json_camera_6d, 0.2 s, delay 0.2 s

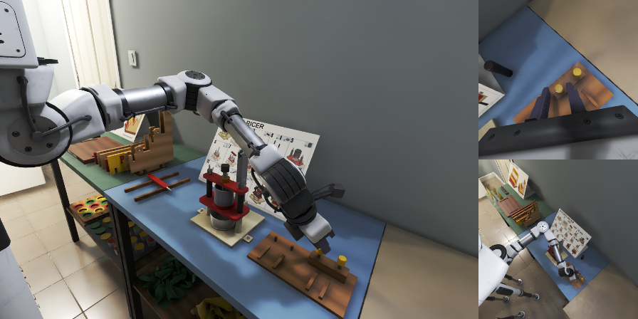R 190 197 533, 49 70 52, 37 38 -85, 32. Base. Camera 456, 6 -92 -38
{"arm": {"position": [0.190, 0.197, 0.533], "rotation": [0.793, -0.604, 0.071, 0.365, 0.380, -0.850], "gripper": 0.032}, "base": [0.000, 0.000, 0.000]}

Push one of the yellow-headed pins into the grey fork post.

{"arm": {"position": [0.199, 0.211, 0.542], "rotation": [0.793, -0.605, 0.071, 0.365, 0.379, -0.851], "gripper": 0.032}, "base": [0.000, 0.000, 0.000]}
